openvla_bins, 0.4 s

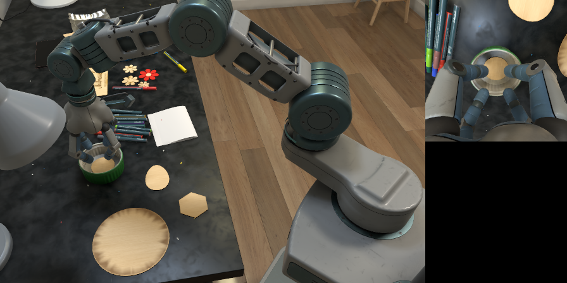R -285 18 935, -1 70 71, -50 61 -61, 44, tips 0 -31 157, 32 0 157, 0 32 157, -32 0 157. Camera 760, 1 -70 -71

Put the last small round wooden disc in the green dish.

135 118 114 128 128 128 130 128 108 128 147 128 128 128 147 128 109 128 128
